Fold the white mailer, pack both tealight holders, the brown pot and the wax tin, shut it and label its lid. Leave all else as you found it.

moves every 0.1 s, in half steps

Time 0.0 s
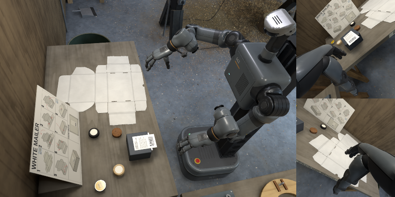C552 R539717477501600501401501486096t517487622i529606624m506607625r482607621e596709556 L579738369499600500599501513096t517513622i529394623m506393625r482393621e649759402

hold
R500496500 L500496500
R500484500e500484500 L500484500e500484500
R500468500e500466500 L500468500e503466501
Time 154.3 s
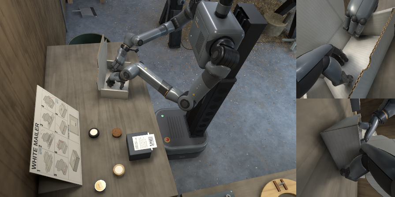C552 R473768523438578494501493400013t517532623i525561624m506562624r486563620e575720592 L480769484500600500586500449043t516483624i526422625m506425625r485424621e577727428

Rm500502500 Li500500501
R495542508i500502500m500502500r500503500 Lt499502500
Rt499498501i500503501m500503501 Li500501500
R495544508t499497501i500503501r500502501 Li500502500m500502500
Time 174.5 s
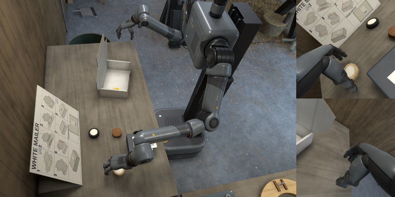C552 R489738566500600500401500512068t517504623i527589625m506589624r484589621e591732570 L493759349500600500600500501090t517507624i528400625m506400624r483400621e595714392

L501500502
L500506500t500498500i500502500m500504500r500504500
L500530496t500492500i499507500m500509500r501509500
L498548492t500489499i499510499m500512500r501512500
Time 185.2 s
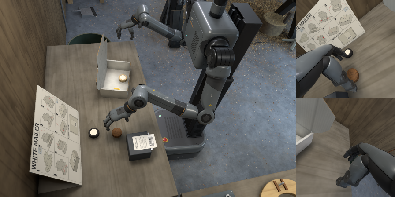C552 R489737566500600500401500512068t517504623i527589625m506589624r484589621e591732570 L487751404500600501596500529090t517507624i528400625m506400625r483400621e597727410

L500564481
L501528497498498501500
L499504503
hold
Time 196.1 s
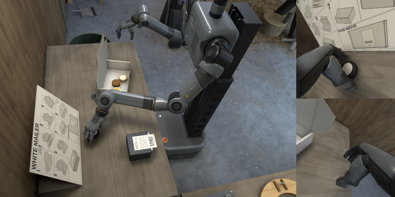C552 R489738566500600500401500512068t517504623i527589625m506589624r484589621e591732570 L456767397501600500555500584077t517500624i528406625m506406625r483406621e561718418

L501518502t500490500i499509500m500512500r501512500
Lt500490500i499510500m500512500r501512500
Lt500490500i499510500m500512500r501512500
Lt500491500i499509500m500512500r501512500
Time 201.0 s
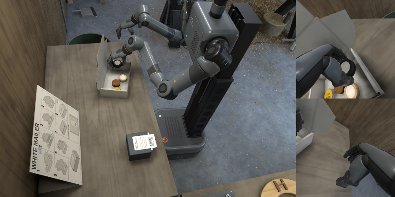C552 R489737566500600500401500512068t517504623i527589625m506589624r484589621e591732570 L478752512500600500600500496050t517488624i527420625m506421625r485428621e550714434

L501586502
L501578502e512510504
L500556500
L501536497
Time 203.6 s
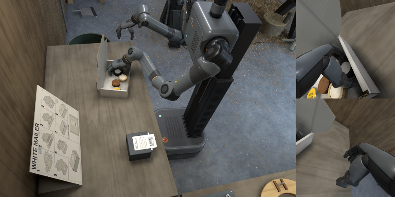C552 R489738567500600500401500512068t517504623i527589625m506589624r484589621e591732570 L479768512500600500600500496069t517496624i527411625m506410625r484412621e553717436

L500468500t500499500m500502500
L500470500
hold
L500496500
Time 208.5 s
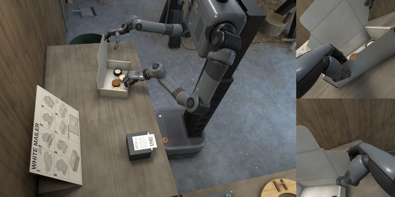C552 R466733535475564428405500532065t517506623i527588625m506588624r484588621e590713567 L498759481466594501594534497010t517467624i525439625m506442625r487443621e581700404

Lt500496500i500505500m500505500r500503500
Lt500496500i500505500m500505500r500500499
Lt500495500i500505500
Lt500501500i500505500m500500499
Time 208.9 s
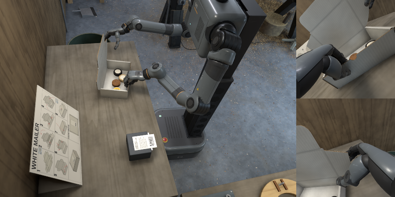C552 R465733535475564428405500532065t517506623i527588625m506588624r484588621e590713567 L498759481466594501594534497001t517464624i524445625m506446625r487444621e580700404

Lt502486495i499507497m500505497r500503499
Lt504472487i499514493m500510495
Lt506461478i498520488m500513493r500505498
Lt506463479r500505498
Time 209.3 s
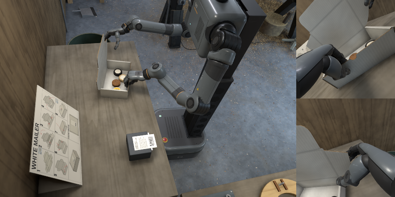C552 R465733535475564428405500532065t517506623i527588625m506588624r484588621e590713567 L498759481466594501594534497000t516461623i524447624m506447625r487445621e581700404

Lt506464480m500513493r500506498
hold
hold
hold
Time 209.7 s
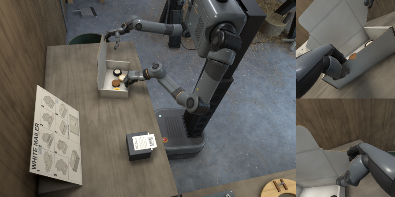C552 R465733535475564428405500532065t517506623i527588625m506588624r484588621e590713567 L498759481466594501594534497000t516460622i524447624m506447625r487446621e580700404

L500498500
L500496500
hold
hold
hold
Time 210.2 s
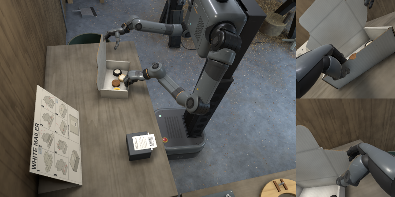C552 R465733535475564428405500532065t517506623i527588625m506588624r484588621e590713567 L498759481466594501594534497000t516460622i524447624m506447625r487446621e580700404

R500498500500496500500 L500504500
R502498499500492500500 L502510499
R517500501500494500500 L502514499
R536502502 L502518499
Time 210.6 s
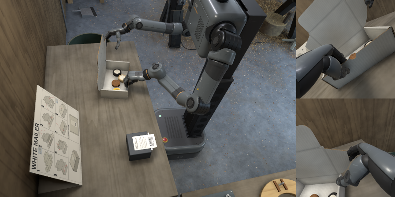C552 R468733535478564427404500528065t517506623i527588625m506588624r484588621e590712570 L498759481465594501594535497000t516460622i524447624m506447624r487446621e581700404

R546504498
R547506493
R544506483 Lt507466481i498521489r500506497
R537504473m500497500e538496493 L500516500
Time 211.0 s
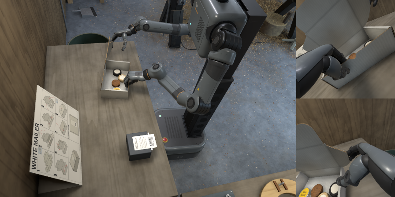C552 R478733533478564427404499529067t517506623i527589625m506590624r484588621e600711568 L498759481465594501594535497000t516460622i524446624m506447625r487446621e581701404

R530502456499506498500i500499500e533498485
R522502447501512497500m500497500e530500465
R508498437500516500500i500496500e519504451
R496496432500518500500m500501500e506504448
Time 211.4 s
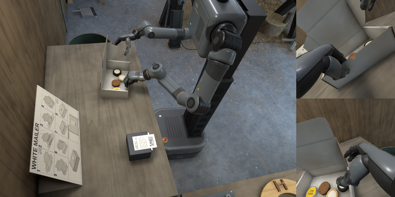C552 R482733522471565430408500538065t517506623i528590624m506586624r484588621e607711562 L498759481465594501594535497000t516459622i524446624m506447625r487446620e581701404

R483494433500518500500i500495500m500501500e491506450
R472494435500516500500e477508453
R464496440500514500500i499495501e466510462
R457498449500514500500e458508474 L503516501
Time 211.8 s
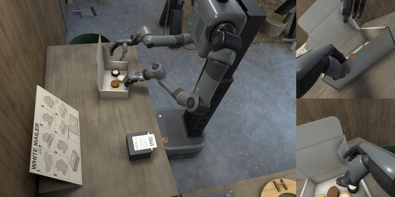C552 R476732510462565434413500550064t517506623i527586625m506587624r484588621e603713552 L498759481465594501594535497000t517459622i524446624m506447624r487447620e581701404

R456500461498512501500e453506484
R455502471498510501500e452506494
R457504484e451506511
R460504492i500501500e452504524 Lt506467482i498522489m500514492
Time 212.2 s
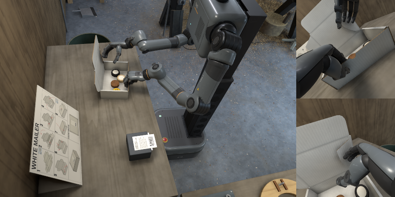C552 R467732505458565436417500555063t517506623i527583625m506587624r484588621e593714550 L498759481465594501594535497000t517459622i524446624m506447624r487447620e581701404

R467504496i500503499e461502524
R478504499e473500517
R487502498i500504499e485500509
Ri500505500
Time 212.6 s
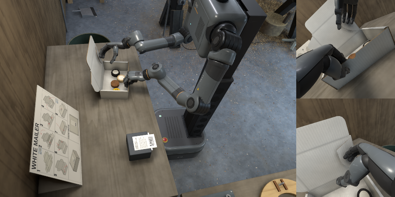C552 R464733505458564436416500555063t517506623i527584624m506587624r484588621e587714554 L498759481465594501594535497000t517459622i524446624m506447624r487447620e581701404

Ri501506500
hold
Ri501506500
R524500509500498500500e516498530
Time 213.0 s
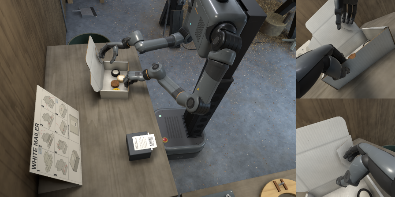C552 R464732505458564436416500555064t517506623i527587625m506587624r484588621e587714554 L498759481465594501594535497000t517459622i524446624m506447624r487447620e581701404

R565496519500496500500e545492571
R581498538500490500500e559484590
R574500556500482500500e555474602
R552502567500478500500
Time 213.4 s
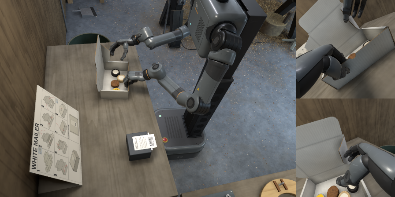C552 R480732514464564433412499547066t517506623i528591624m506587624r484588621e598711571 L498759481465594501594535497000t517459622i524446624m506447624r487447620e581701404

R535502573499480498500i500498500
R524500574499484498500i500497500
R522500575500484500500
R516498553500488500500
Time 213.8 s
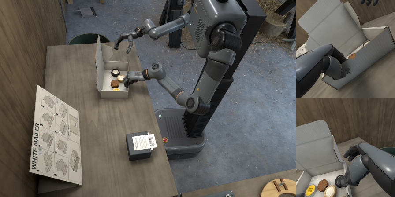C552 R487732529473565429407500536065t517506623i527588624m506587624r484588621e602701592 L498759481465594501594535497000t517459622i524446624m506447624r487447620e581701404

R507500524
R500502504i500499500
R497502499
hold
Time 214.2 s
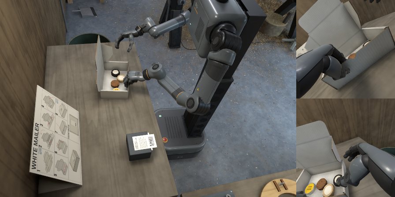C552 R487732530473564428406500535065t517506623i527587624m506587624r484588621e603698596 L498759481465594501594535497000t517459622i524446624m506447624r487447620e581701404

hold
Lt506468483i498523488
R498502501
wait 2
R498502501 L498500501500500500500
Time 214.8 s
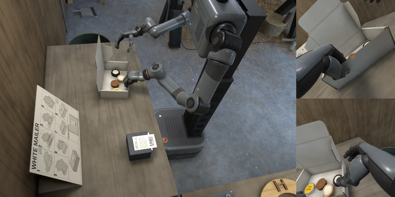C552 R487732530473564428406500535064t517506623i527587624m506587624r484588621e603698596 L498759481465594501594535497000t517459622i524446624m506447624r487447620e581701404

hold
hold
hold
hold
R495496499524492502500t500505500i499494500m500495500r500495500 Lt503481492i499513494m500508496r500502499
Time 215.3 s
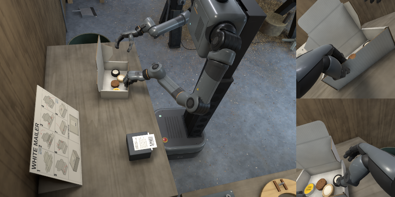C552 R487732530474564428406500535064t517506623i527587624m506587624r484588621e603698596 L498759481465594501594535497000t517460622i524446624m506447624r487447620e581701404

R489492497549484503500t500511500i499489500m500489500r501490500 Lt500498500i500501500m500501500r500501500
R486490497559480504500t500512500i499487500m500488500r501489500 L502498499t500501500i500499500m500499500r500499500
R488492496560480503500t500511500i499489500m500489500r501488500 L506492499501498497500t500501500i500499500m500498500r500498500
R490492495560480503500t500503500i500495500m500495500r500495500 L508472498t500501499i500498499m500498499r500498500
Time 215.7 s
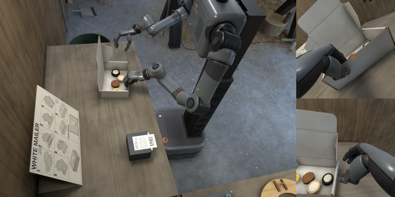C552 R485731531479587456403487519040t517518624i526574624m506575625r485576621e591695602 L498759481466594501594534497001t517462623i524444625m506445625r487446620e581701404

R491492494559480504500t500502500i500497500m500496500r500495500 L508448498t500502499m500498499r500497500
R493494492559480504500t500502500e425484508 L510428482t500508500i501492500m500491500r499492500e505480469
R493496492556482504500t500501500m500499500 L511420463499498498500t500514501i501485500m500486500r499491500e506470456
R494498494534488503500t501507499i500496499m500498499 L497436437500494496500t500518501i502482500m500485500r499486501e509462450
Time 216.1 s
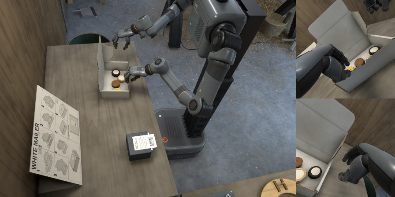C552 R483731531480598494402480497035t517520624i526571624m506571624r485572621e575692603 L501745477467594501594533498016t517469623i525436624m506437624r486439620e582697398

R500502493t500501500i500499500m500499500 L480458416500490493500t500519500i502482500m500484500r499484501e508456448
R526516473500500504500t500506499i500497500m500498500 L472470407501488490500t500519500i502483500m500482500r498480501e508454451
R549530449499500510500t500499501i500502501m500501501 L470474404501488490500m500485500r498483500e507450454
R561536438499500514500 L470476404499488491500
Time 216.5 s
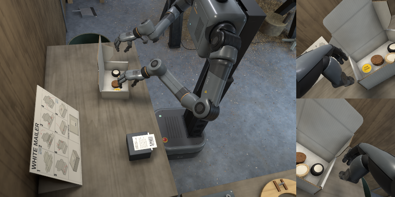C552 R488734526476597499403476494028t517525623i526569624m506570624r485572621e576695600 L495737458473596499596527506059t517491623i527415624m506416624r484417621e584687387

R561540435499500514500 L467474403501488490500
R553550440498500513500t500499500 L460476410513486490500
R536562451499498510500 L452480421525486492500
R513578471499498505500e508518474 L445486444542488496500e508466479
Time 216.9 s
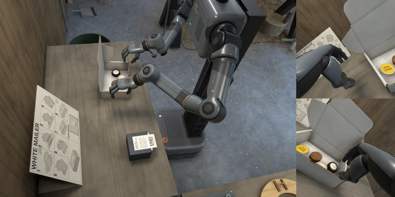C552 R498744513467594499406467494032t517522624i526571625m506571625r485572621e584703592 L487732439480598506597519517064t517494623i527413624m506413624r484413621e586676379

R493584488e495512480 L441492472555492502500e505484490
R487568498e492508486 L442496489560492503500
R491544501e495504491 L444500496563492504500
R497520502 L447502504563492504500
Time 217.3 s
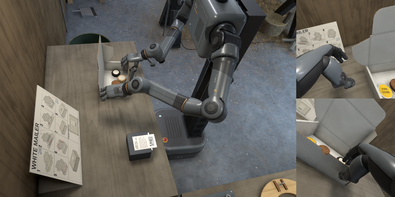C552 R496758512466594498406466494032t517522624i526571625m506571625r485572621e583705588 L474730437477586546595510529064t517494623i527413624m506413624r484413621e586675379

L450506514560492503500
R500500500 L461512544544494504500
L478518572527496502500
L490514557
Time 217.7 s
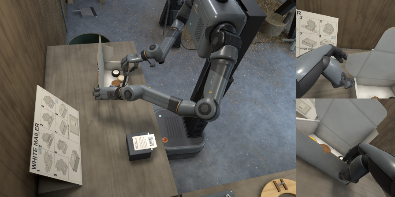C552 R496759512466594498406466494032t517522624i526571625m506571625r485572621e583705588 L466731446474565571594500534064t517494623i527413624m506413624r484413621e583685386

L497504523503498501500
hold
hold
hold
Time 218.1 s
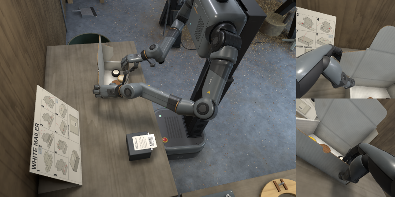C552 R496759512466594498406466494032t517522624i526571625m506571625r485572621e583705588 L466732449473564572594500535064t517494623i527413624m506413624r484413621e583687388

hold
R501498502 L499502503
hold
L501502502
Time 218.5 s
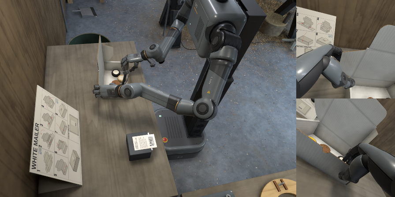C552 R496759512466594498406466494032t517522624i526571625m506571625r485572621e583705588 L466732449473565571594500535064t517494623i527413624m506413624r484413621e583687388

hold
hold
hold
Rt500506500i499494500m500494500r501494500
hold
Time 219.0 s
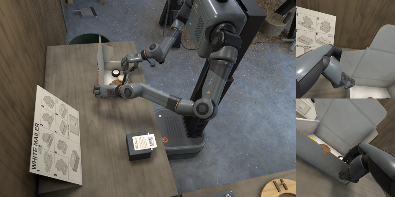C552 R496759512466594498406466494027t517525624i525568625m506569625r485569621e583705588 L466732449473565572594500535064t517494623i527413624m506413624r484413621e583688388

Ri499494500m500494500r501494500
Rt500505500i499494500m500494500r501494500
Rt500504500i499494500m500494500r501494500
Rt500500499i499493500m500494500r501494499
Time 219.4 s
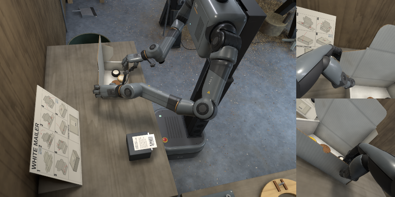C552 R497759512466594498406466494015t517529624i525561625m506561625r486561621e583705588 L466732449473565572594500535064t517494623i527413624m506413624r484413621e583688388

Rt500499500i499493500m500494500r501494499
Ri499493500m500494500r501494500
Rt500499500i499493499m500494499
Rt500502500i500497499m500498499r500495500
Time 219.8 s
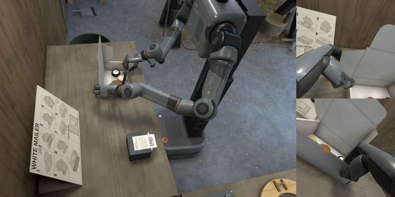C552 R496759512466594498406466494008t517528624i524552625m506554625r487555621e583705588 L466732449473565572594500535064t517494623i527413624m506413624r484413621e583688388

Rt501513497i499493497m500497498
Rt500503500i500499500m500498500
Rt500506499i500498500m500499500r500497500
Rt502518493i499490495m500496498r500495500
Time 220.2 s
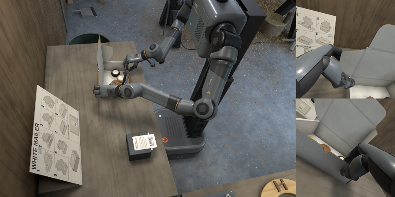C552 R496759512466594498406466494002t517533623i524550624m506552624r487552621e583705588 L466732449473565571594500535064t517494623i527413624m506413624r484413621e583688388

Rt504533484i499482490m500492495r501493498
Rt505536481i498481489m500491495r501493496
Rt505535482i498479489m500491495r501491496
hold
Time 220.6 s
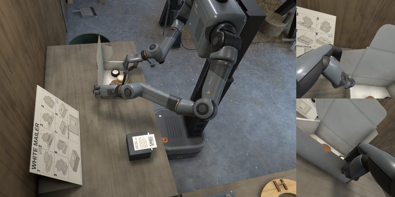C552 R496759512466594498406466494000t516537622i524550624m506551623r487551622e583705588 L466732449473565572594500535064t517494623i527413624m506413624r484413621e583688388

Rt506533483r501492496
Rr501491496
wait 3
R502498499
hold
hold
R500498500
hold
hold
R500504500 L502500499500502500500
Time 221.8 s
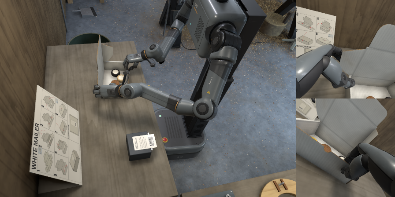C552 R497759512466594498406466494000t516536622i524549624m506550623r487550622e583704588 L466732449473565572594500535065t517494623i527413624m506413624r484413621e583688388

R500510500 L509500499
R500514500 L523500500
R500518500 L538500501
R500520500m500492496r501491495 L544502504
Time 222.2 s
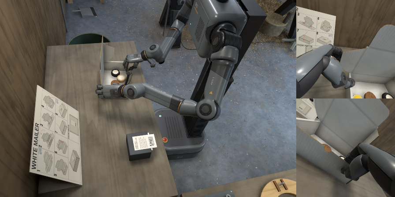C552 R497759512466594498406465494000t516536622i524549624m506550623r487550622e583705588 L471732449474565572594500534065t517494623i527413624m506411624r484413621e587687387

L546504510
Rt506534482r501493497 L540504520m500502500
L533502531i500500501
L528502546500494500500m500504501e530536531
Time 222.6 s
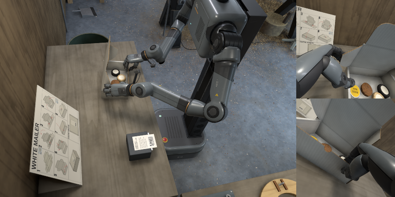C552 R497759512465594498406465494000t516537622i524549624m506550623r487550622e583705588 L480733453473565571594500535067t517494623i527410624m506411624r484413621e595691388

R498518501 L518498557500486500500i500503501e529552552
L504494565503482501500m500501500e518560569
L489492567503482501500i499506500e504558577
L477494566500484500500m500499499e488550580
